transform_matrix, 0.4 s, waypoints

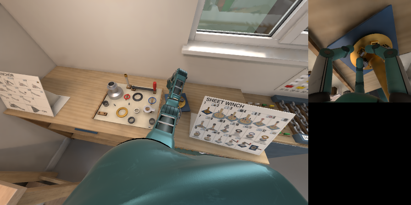R 533 -347 49, -15 -13 -98, -95 -24 18, 30, tips 0 -24 152, 20 12 152, -20 11 152. Base. Camera 98 -24 704, 53 -19 -83, -33 -94 0
matrix: 0.258 -0.954 -0.153 0.533 -0.963 -0.240 -0.126 -0.347 0.084 0.179 -0.980 0.049; gripper: 0.030; thumb: 0.000 -0.024 0.152; index: 0.020 0.012 0.152; middle: -0.020 0.011 0.152
base: 0.000 0.000 0.000

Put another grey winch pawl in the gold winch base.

matrix: 0.270 -0.951 -0.149 0.557 -0.958 -0.250 -0.139 -0.342 0.094 0.181 -0.979 0.095; gripper: 0.032; thumb: 0.000 -0.023 0.152; index: 0.020 0.011 0.152; middle: -0.021 0.013 0.152
